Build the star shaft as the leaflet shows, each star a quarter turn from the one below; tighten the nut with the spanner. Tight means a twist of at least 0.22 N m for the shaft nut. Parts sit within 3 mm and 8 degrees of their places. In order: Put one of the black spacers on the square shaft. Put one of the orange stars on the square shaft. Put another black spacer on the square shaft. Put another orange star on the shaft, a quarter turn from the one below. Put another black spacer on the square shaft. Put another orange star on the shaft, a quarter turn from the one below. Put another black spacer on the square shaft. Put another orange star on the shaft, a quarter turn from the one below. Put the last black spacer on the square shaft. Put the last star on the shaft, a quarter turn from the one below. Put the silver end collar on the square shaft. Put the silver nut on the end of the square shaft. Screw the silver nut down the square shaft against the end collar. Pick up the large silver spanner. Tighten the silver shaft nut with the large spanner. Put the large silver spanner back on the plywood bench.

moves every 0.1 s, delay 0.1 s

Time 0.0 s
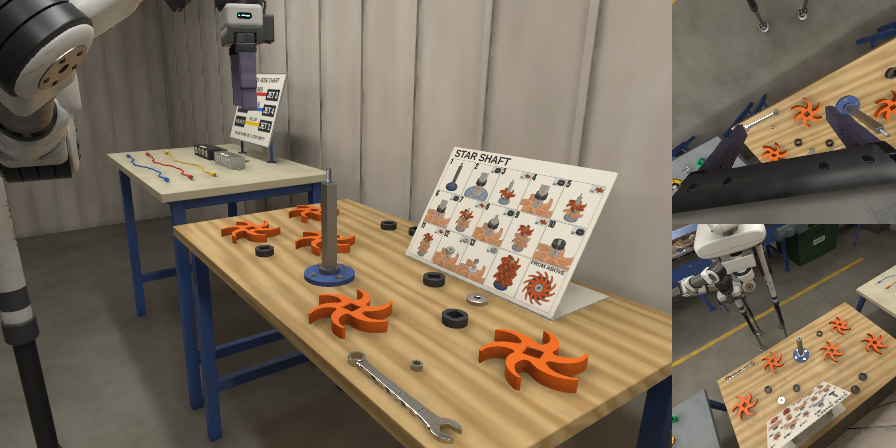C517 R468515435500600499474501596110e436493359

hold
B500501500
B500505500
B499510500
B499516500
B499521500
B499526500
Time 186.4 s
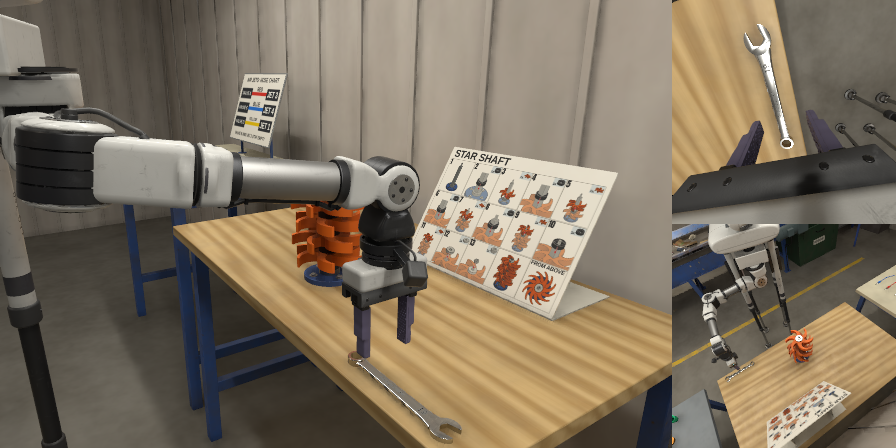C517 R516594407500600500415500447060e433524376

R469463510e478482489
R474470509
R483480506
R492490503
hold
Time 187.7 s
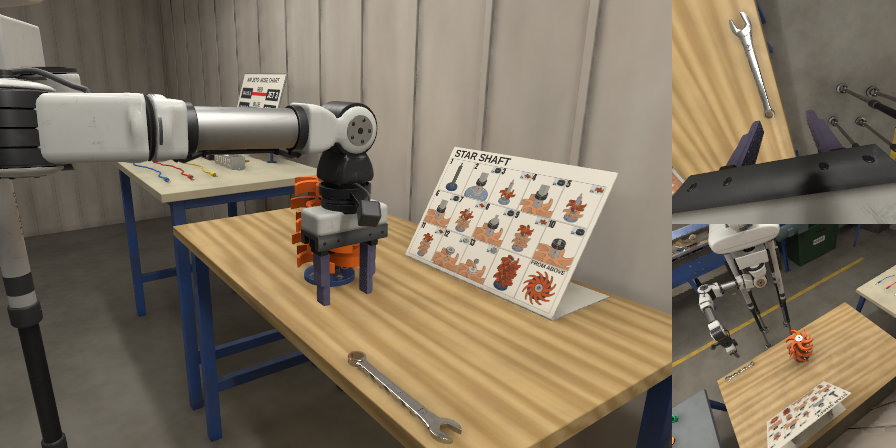C517 R504579411500600500415500447060e423515371

done
